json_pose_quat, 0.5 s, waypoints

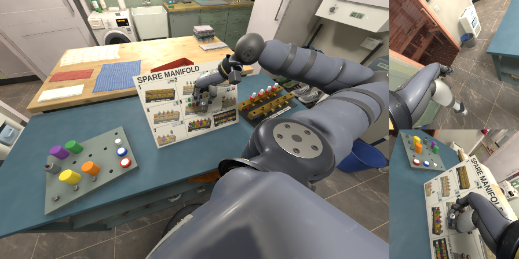R 350 -356 184, 0 1 -100, 89 46 1, 10, tips 15 34 124, 24 60 125, 6 58 125, -10 43 56, -22 41 51. L 297 558 239, 0 0 -100, -88 -48 0, 96, tips 15 12 123, 21 -106 124, 4 -106 125, -13 -107 122, -28 -104 102. Base. Head -45 52. Camera 102 -53 521, 43 -43 -79, -71 -70 0
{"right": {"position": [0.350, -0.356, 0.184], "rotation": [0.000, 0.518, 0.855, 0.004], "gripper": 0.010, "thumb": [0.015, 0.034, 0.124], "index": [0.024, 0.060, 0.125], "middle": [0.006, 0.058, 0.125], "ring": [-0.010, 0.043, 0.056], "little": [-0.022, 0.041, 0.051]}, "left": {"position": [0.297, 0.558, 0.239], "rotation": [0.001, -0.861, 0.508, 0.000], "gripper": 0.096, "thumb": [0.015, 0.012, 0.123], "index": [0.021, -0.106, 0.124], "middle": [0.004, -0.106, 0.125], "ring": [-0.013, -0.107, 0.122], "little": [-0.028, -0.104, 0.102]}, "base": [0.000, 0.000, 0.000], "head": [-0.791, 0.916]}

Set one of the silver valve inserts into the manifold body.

{"right": {"position": [0.259, -0.533, 0.149], "rotation": [-0.001, 0.618, 0.786, 0.000], "gripper": 0.000, "thumb": [0.016, 0.045, 0.121], "index": [0.023, 0.055, 0.124], "middle": [0.006, 0.055, 0.123], "little": [-0.021, 0.041, 0.051]}}
